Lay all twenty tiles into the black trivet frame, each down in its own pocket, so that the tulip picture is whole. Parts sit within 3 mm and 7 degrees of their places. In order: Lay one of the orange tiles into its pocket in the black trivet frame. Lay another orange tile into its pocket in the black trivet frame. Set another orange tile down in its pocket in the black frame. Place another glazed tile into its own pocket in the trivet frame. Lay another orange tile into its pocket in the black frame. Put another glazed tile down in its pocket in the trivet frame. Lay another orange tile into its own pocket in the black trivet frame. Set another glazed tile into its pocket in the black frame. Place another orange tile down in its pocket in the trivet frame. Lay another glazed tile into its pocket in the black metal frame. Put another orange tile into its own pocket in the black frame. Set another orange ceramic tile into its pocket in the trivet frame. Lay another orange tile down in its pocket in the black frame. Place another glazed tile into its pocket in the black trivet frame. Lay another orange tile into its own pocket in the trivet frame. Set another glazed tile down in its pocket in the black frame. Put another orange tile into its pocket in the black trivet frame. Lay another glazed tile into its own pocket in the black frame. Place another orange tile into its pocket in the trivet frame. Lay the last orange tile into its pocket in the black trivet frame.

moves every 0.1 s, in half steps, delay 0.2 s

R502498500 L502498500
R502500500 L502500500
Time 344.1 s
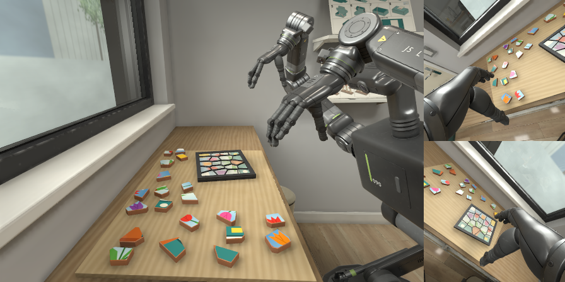C517 R550514461500600500400500493096t515488623i521606624m504606625r487607622l472604602e597518516 L545536371500600500600500507096t515512623i521394624m504394625r487393622l472396602e595520305

hold
R502500498e502494504 L502500498e502494496
Re506488508 Le504488496
R502498498e508486510 L502498498e508484494
Re508488512 Le506486494
Re510484512 Le508480494
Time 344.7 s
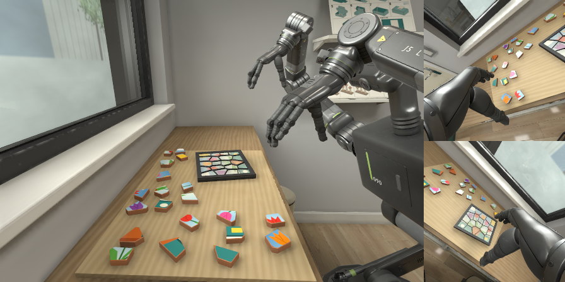C517 R550514461500600500400500493096t515488623i521606624m504606625r487607622l472604602e598517517 L545536371500600500600500507096t515512623i521394624m504394625r487393622l472396602e596518304

Re514478514 L500500500e508476494
Re514476516 Le510474494
Re516474516 Le510472494
Re516474516 Le512470494
Re518472514 Le512470496
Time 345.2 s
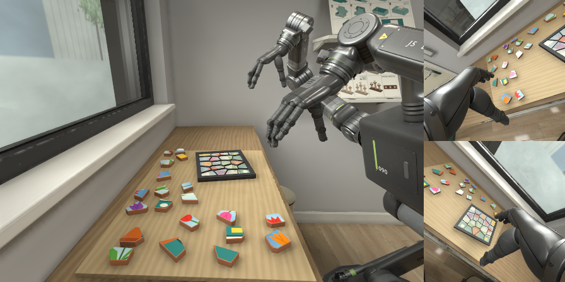C517 R550514461500600500400500493096t515488623i521606624m504606625r487607622l472604602e602511521 L545536371500600500600500507096t515512623i521394624m504394625r487393622l472396602e599511302

Re516472514 Le510470496
Re516470512 Le510470496
Re518468512 Le512466498
Re516470512 Le510470498
Re514470510 Le508470498
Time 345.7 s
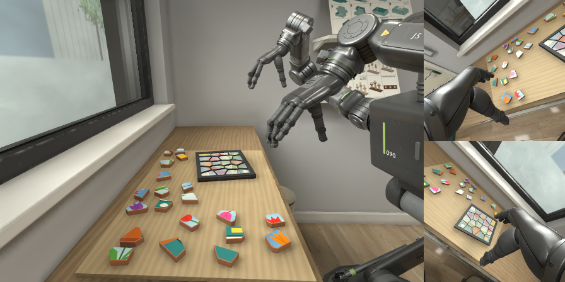C517 R550514461500600500400500493096t515488623i521606624m504606625r487607622l472604602e607503524 L545536371501600500600499507096t515512623i521394624m504394625r487393622l472396602e602503301

R502498500e516468510 Le510466498
Re516468510 L502498498e508468500
Re516468508 Le508468500
Re514470508 Le506470500
R502498498e512470506 Le506472500
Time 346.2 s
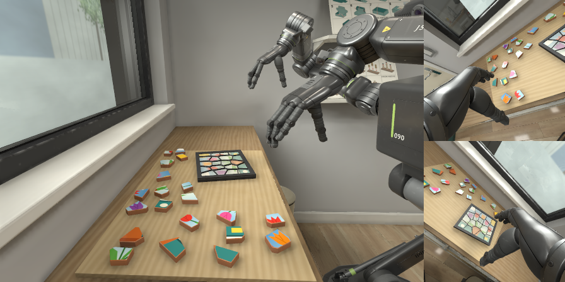C517 R550514461500600500400500493096t515488623i521606624m504606625r487607622l472604602e611495527 L545536371501600500600499507096t515512623i521394624m504394625r487393622l472396602e605495301

R502496498e510470506 L502496500e506472502
Re510472506 Le504474502
Re508474504 L502496500e504476502
R502496500e506480504 Le502482502
Re504486502 Le502486500
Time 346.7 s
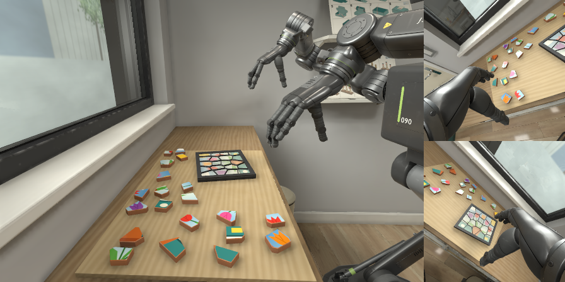C517 R550514461500600500400500493096t515488623i521606624m504606625r487607622l472604602e613488528 L545536371501600500600499507096t515512623i521394624m504394625r487393622l472396602e606488301

Re504488502 Le502490500
R504494498
L504494498
hold
hold
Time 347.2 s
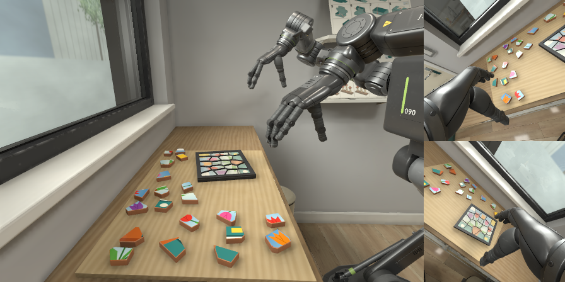C517 R550514461500600500400500493096t515488623i521606624m504606625r487607622l472604602e614485529 L545536371501600500600499507096t515512623i521394624m504394625r487393622l472396602e606486301

L502496500
hold
hold
B502501497
B508503487
L502498498 B518505471
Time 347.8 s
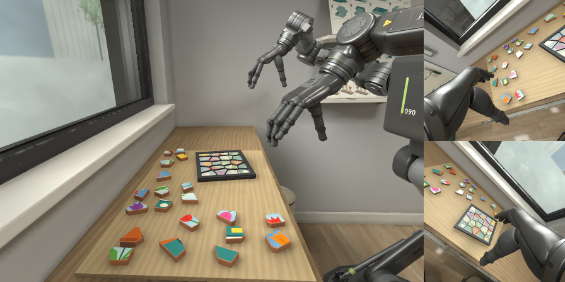C517 R550514461500600500400500493096t515488623i521606624m504606625r487607622l472604602e614485529 L545536371500600500600500507096t515512623i521394624m504394625r487393622l472396602e606486301

B529508455
R492502498 B538510442
B544512432
B547512427
B548512425
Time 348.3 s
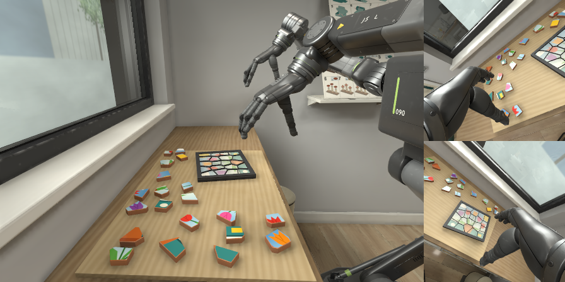C517 R545514475500600500400500509096t515488623i521606624m504606625r487607622l472604602e620485531 L525536387500600500600500491096t515512623i521394624m504394625r487393622l472396602e574486308

B546511428
B541510435
B534509447
B525507461
B515505475
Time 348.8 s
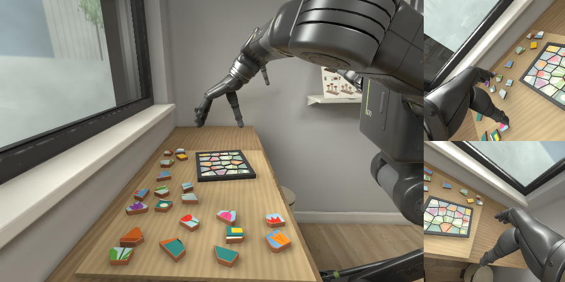C517 R542514497500600500406501533096t515488623i521606624m504606625r487607622l472604602e628485533 L501537416501600500594499467096t515512623i521394624m504394625r487393622l472396602e531486328

hold
hold
hold
hold
hold
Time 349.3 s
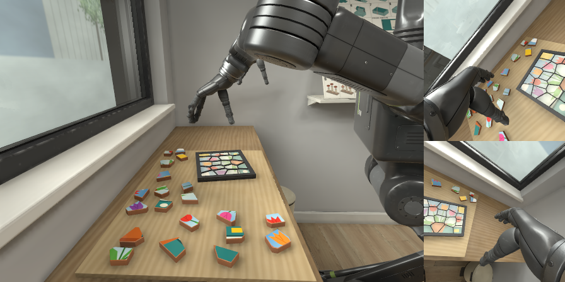C517 R544513500500600500407500537096t515488623i521606624m504606625r487607622l472604602e630485533 L500535421500600500593500463096t515512623i521394624m504394625r487393622l472396602e524485332

hold
hold
hold
hold
E505506
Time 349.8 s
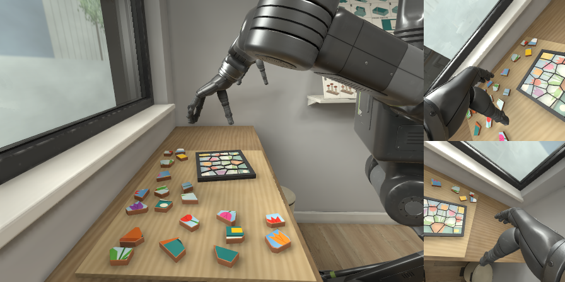C517 R543514500500600500407500537096t515488623i521606624m504606625r487607622l472604602e630485533 L499536421501600500593499463096t515512623i521394624m504394625r487393622l472396602e524486332

E522526
E548557
E571584
R501498497 E579594
L501498497 E569582
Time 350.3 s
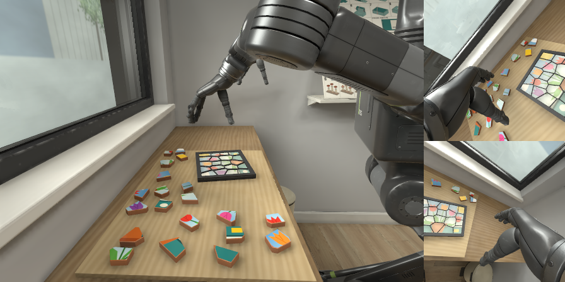C517 R543514500500600500407500537096t515488623i521606624m504606625r487607622l472604602e630485533 L499536421500600500593499463096t515512623i521394624m504394625r487393622l472396602e524486332

hold
hold
hold
hold
hold
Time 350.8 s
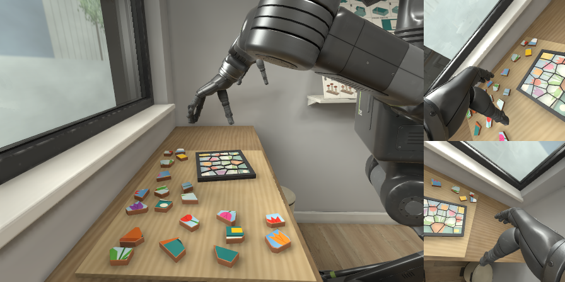C517 R543514500500600500407500537096t515488623i521606624m504606625r487607622l472604602e630485533 L499536421500600500593499463096t515512623i521394624m504394625r487393622l472396602e524486332

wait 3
Li499500500m500510500r500504501
Li497500500m500534493r500524499l501512505
Li495500500m501555471r501558481l504543504
Li495500500m502549457r502560455l507563481
Lm502527461r503538450l506550456
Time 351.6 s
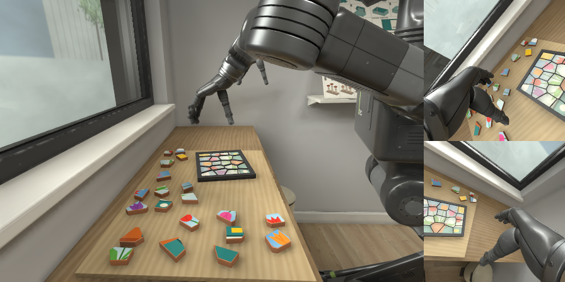C517 R543514500500600500407500537096t515488623i521606624m504606625r487607622l472604602e630485533 L499536421500600500593499463085t515512623i518395624m504429617r487422620l473412608e524486332

Lm501508479r501511464l503523458
Lm500502493r501501486l500501475
Lm500501495r500500495l500500494
Lm500500496l501500498
Ll501500498
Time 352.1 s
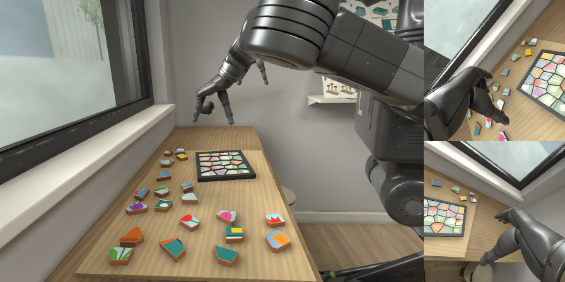C517 R543514500500600500407500537096t515488623i521606624m504606625r487607622l472604602e630485533 L499536421500600500593499463072t515512623i515395624m506457577r490460568l478461562e524486332

Lr500500499l501500498
hold
Ll500500499
hold
Ll500499499
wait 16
R510504503500502500500 L495506490t500498501i500508502
R521512511500506500500 L486514479500502500500t500493502i500513502
R536524522500510500500 L473528462500506500500t500488501i500516497
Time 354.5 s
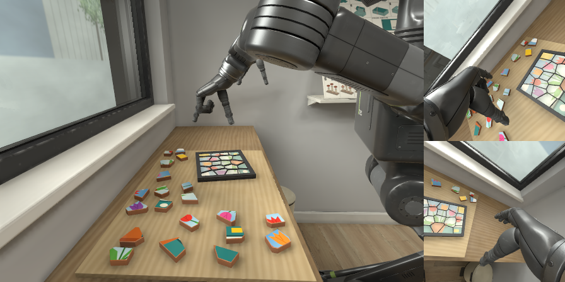C517 R543514501500600500407500537096t515488623i521606624m504606625r487607622l472604602e630486533 L498536421500600500593500463071t515512623i515396624m506456574r490460566l479461559e524486332

R548536531500516500500 L462540447500508500500t500487501i500512494
R563550542500520500500 L449556427500508500500t500490500i500511487
R574558547502524500500 L438566414500510500500i501511485e519546430
R569552545502522500500 L433572411500512500500t500499497i500504492e523546428
R559542536500518500500 L431572411502512502500t500495493i500503495e527544436
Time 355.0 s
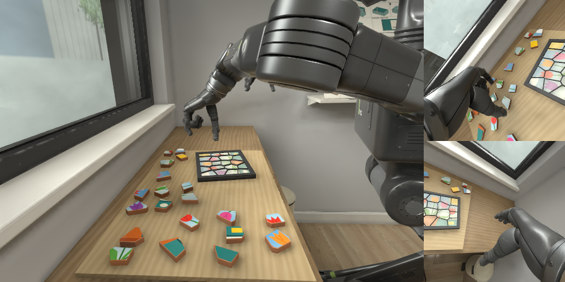C517 R556525510500600500414500551096t515488623i521606624m504606625r487607622l472604602e644495537 L487548407501600499590499457043t515496625i515420613m506456574r490460566l479461559e526495318

R542532527500514498500 L431574409502512502500t500490485i500501498e524542448
R527520518500510498500 L431570409500512502500t501489484
R515512509 L433572409500512500500t500492493
R506504504 L431572411500512500500t500495501i501507498m500500498r500499498l500500498
L431572411500510500500t500499497i500501500m501500500r500499500l500501500
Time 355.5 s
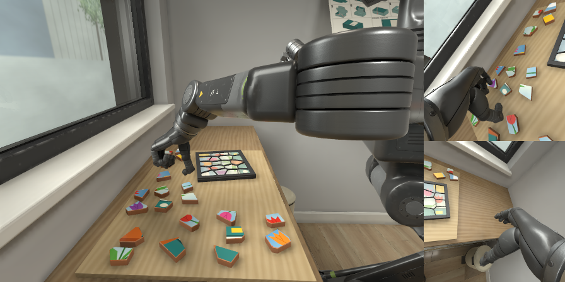C517 R566533516500600500420500560096t515488623i521606624m504606625r487607622l472604602e655503537 L470567384501600500585499447029t516484609i516423607m506456574r490460566l479461559e532506305

L434570413500510502500t500499498i501503499m500500499r500500499l501500500
L440556420500510502500t501494496i501505499m500500497r500500498l500499498
L449540433500510502500t500501498i499497501m500500501r500500501l500500501e498520504
L465530454l500500501e495514508
L482526475500504502500r500500502
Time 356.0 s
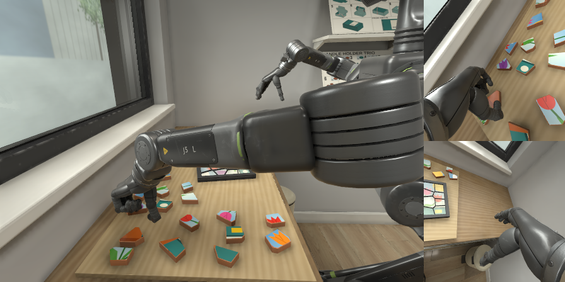C517 R566533516500600500420500560096t515488623i521606624m504606625r487607622l472604602e655503537 L453583363501600500580500440021t516479607i517429606m506456572r490460564l479461558e533514304

R502498500 L493516490i500498500
hold
hold
hold
hold
hold
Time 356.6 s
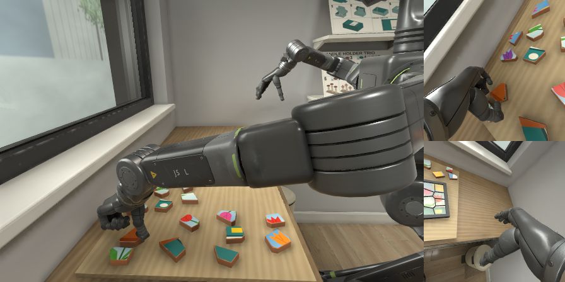C517 R566533516500600500420500560096t515488623i521606624m504606625r487607622l472604602e655503537 L451587360500600500579500439028t516483606i516423608m506456575r490460566l479461559e532516305

R502496500 L504496500
hold
L502496500
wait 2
L500510502498500500500
L498522502498498500500
L498526500
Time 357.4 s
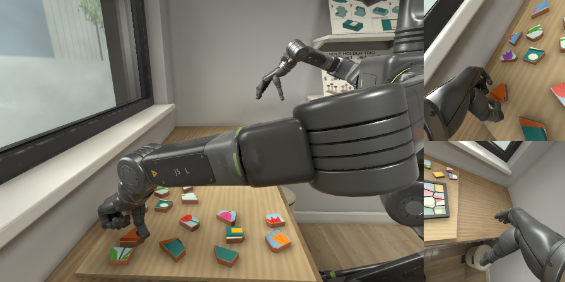C517 R566532516500600500420500560096t515488623i521606624m504606625r487607622l472604602e655502537 L451587360500600500579500439028t516483606i516423608m506456575r490460566l479461559e532516305

L500520498
hold
hold
hold
Lt501495500i501505500
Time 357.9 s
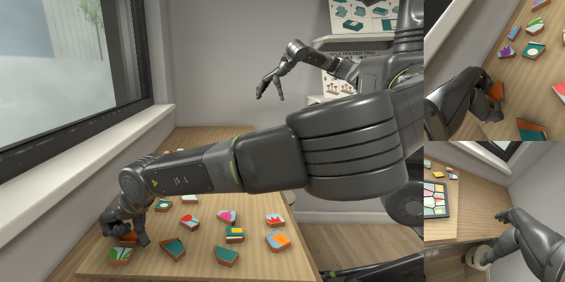C517 R566533516500600500420500560096t515488623i521606624m504606625r487607622l472604602e655502537 L450592360500600500579500439028t516483606i516423608m506456575r490460566l479461559e531518306

hold
Li500505500
Lt500498500i500505500
Lt500502500i499500500
Lt499500499i500502499m500500499r500500499
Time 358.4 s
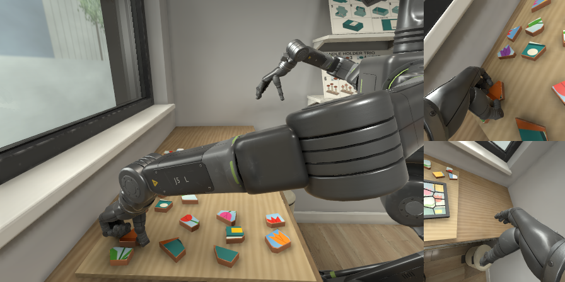C517 R566533516500600500420500560096t515488623i521606624m504606625r487607622l472604602e655502537 L450592360500600500579500439021t517479607i517429608m506456575r490460566l479461559e531517306

Lt500498499i501503498m500500497r500500497l500500497
Lt500496499i501505499l501500497
Lt500495499i501506499m500500497r500500497
Lt500496499m500500497r500500497l501499498
L500494502m500500497l500500498
L500482500m500500497r500500497l500500498
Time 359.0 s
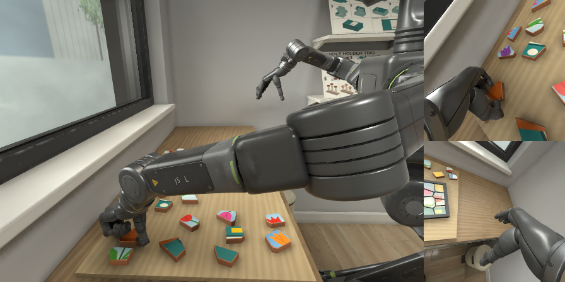C517 R566533516500600500420500560096t515488623i521606624m504606625r487607622l472604602e655502537 L450592360500600500579500439021t517479607i517429608m506456571r490460562l479461556e531517306

L502460504500502500500m500500497r500500497l500500498
L509436509500504500500
L522428530500512500500m500500497r500499497l500499498
L542432559500522500500e506470494
L558454584500532500500m500500497l500499498e494476506
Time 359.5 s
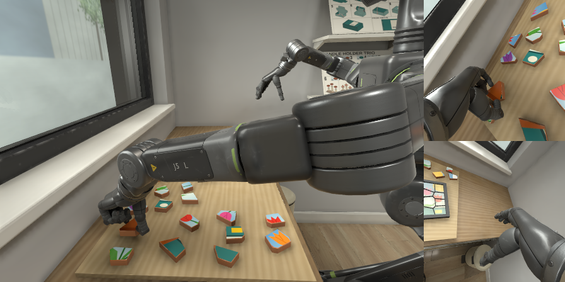C517 R566532516500600500420501560096t515488623i521606624m504606625r487607622l472604602e655502537 L452581363500600500577500436021t517479607i517429608m507456566r490460558l479460553e532514305

L565476598500538500500
L570494603500540498500m500499498r499499499l500499499
L572498605500540498500
R502498500 L572498603502540500500e478498534
L571498601502540500500r500498499
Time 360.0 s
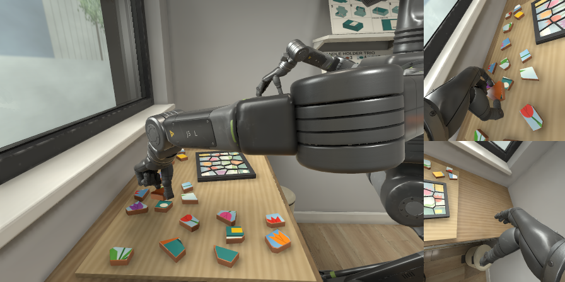C517 R566533516500600500420501560096t515488623i521606624m504606625r487607622l472604602e655503537 L468575387500600499553499415022t517479607i517429608m507455563r490458556l478459551e530511309

L572496603500540500500
L572498605500542498500
L570498603502542500500e470504562
L569500601502540500500e473502566
L571496601500538500500e473504574
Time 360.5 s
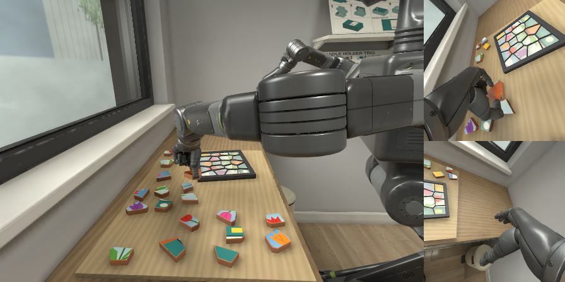C517 R566533516500600500420501560096t515488623i521606624m504606625r487607622l472604602e655503537 L487575413500600499519499402022t517479607i517429608m507455563r490457556l478458551e523512321

L571496601500540500500e476508580
L571498601500540500500e480510586
L569498601502540500500e484512589
L571502601502540500500e489516597
L569512597502538500500e493524605
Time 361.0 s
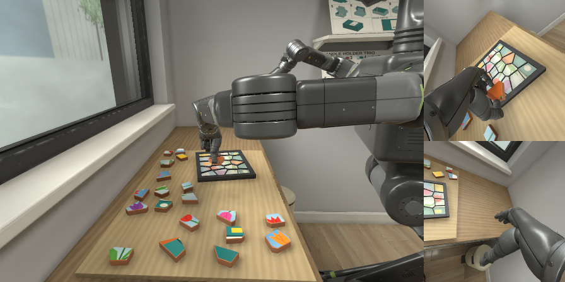C517 R566532517500600500420500560096t515488623i521606624m504606625r487607622l472604602e655502537 L505575440500600500483499401022t517479607i517429608m507455563r490457556l478458551e517513343

L565520590500536500500e501526598
L551530573500530500500e506530586
L538528553502522500500e509528566
L527524536502514500500
L518516521502508500500
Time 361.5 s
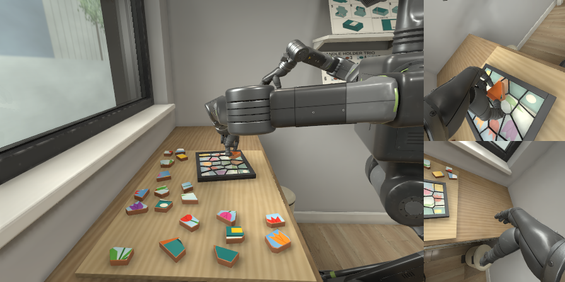C517 R566533517500600500420501560096t515488623i521606624m504606625r487607622l472604602e655503537 L519581461500600499456500410022t517479607i517429608m507455563r490457556l478458551e518520365

hold
hold
L500496498500500500500
hold
hold
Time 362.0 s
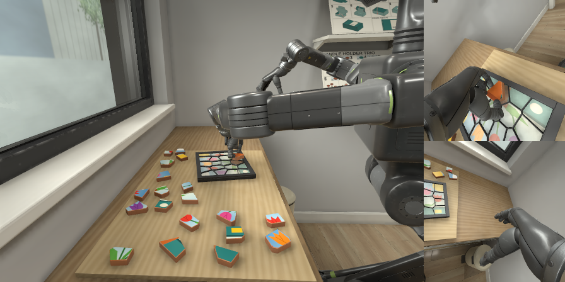C517 R566533516500600500420501560096t515488623i521606624m504606625r487607622l472604602e655502537 L522584464500600500453500412022t517479607i517429608m507455563r490457556l478458551e519522369

L500504496
L500510496500502502500
L500518496
L502518498
L502516498
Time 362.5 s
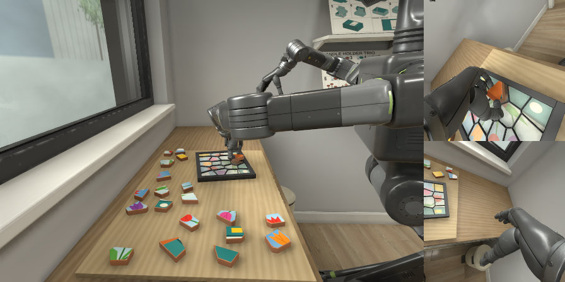C517 R566533517500600500420501560096t515488623i521606624m504606625r487607622l472604602e655502537 L521586464500600500452500412022t517479607i517429608m507455563r490457556l478458551e519523369

L500510498
hold
L502500498
hold
hold
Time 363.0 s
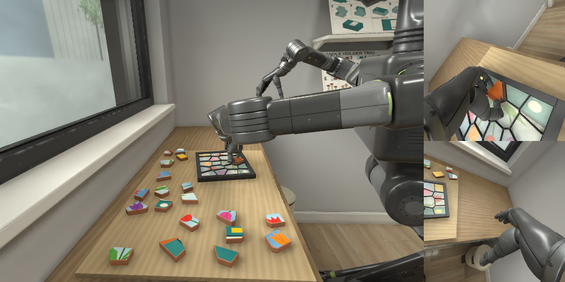C517 R566533516500600500420501560096t515488623i521606624m504606625r487607622l472604602e655502537 L521589464499600500452500412022t517479607i517429608m507455563r490457556l478458551e519525369

hold
Lt500497499i501505498
L502496496t500499500i500502500
Lt500501500i500499500
L500494498t500502500i500498500
L500486498t500503500i500497500
L500474494t500501500i500497500m500501504r500502504l500501503
L498458476m500501506r500501503
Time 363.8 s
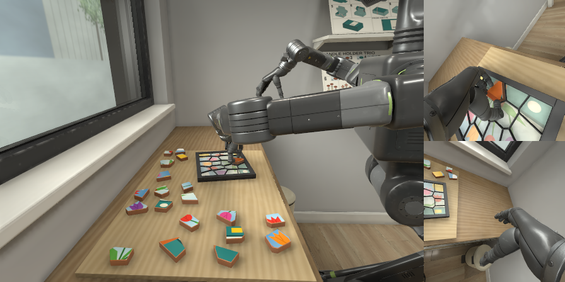C517 R566533517500600500420501560096t515488623i521606624m504606625r487607622l472604602e655502537 L521588464500600500452500412024t517480607i517428608m507455563r490457556l478458551e519525369

L493448452i500499499m500500507r500502507l501502506e489466455
L488458419m500500506r500500504e488470421
L484476389500498498500m500500505r500500504l500500503e493480396
L483492373m500501504r500500502l500500502e502492382
L481496371500498498500t500500499r500500502l500500502e511496381
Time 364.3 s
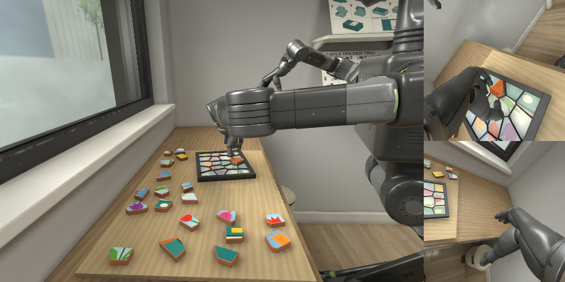C517 R566533517500600500420501560096t515488623i521606624m504606625r487607622l472604602e655503537 L520579452499600500452500412025t517481607i517426607m507456571r490459562l479461557e517519354

L483500375500498500500e520500386
L483500373r500501501e528498388
L483500373498498500500r500501501e534498393
L481498373498496498500e541500399
L481498373r500501501e547498402
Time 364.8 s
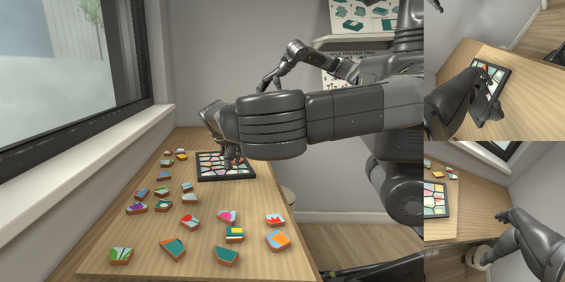C517 R566533516500600500420501560096t515488623i521606624m504606625r487607622l472604602e655502537 L514578420499600501454500411025t517481606i517426607m507457574r490459565l478461559e522518324

L481500373e553496406
L483500375500498500500e556494416
L481500375e559492422
L481498373500498500500
L481500375500498498500
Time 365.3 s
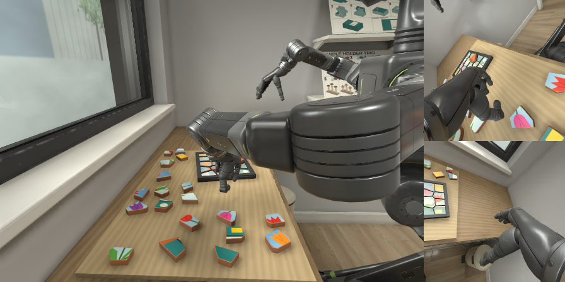C517 R566532516500600500420500560096t515488623i521606624m504606625r487607622l472604602e655503537 L509579388500600500456500410025t517481606i517426607m507457574r490460566l478461559e536517300

L481508377
L481518379498498500500
L484530395498498500500
L488532419
L492530446
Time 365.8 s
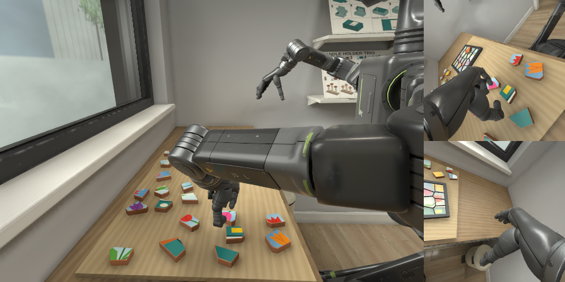C517 R566532516500600500420500560096t515488623i521606624m504606625r487607622l472604602e655503537 L504581356500600501458501409025t517481606i517426607m507457574r490460566l478461559e549517288

L495524464
L497514482
hold
hold
hold
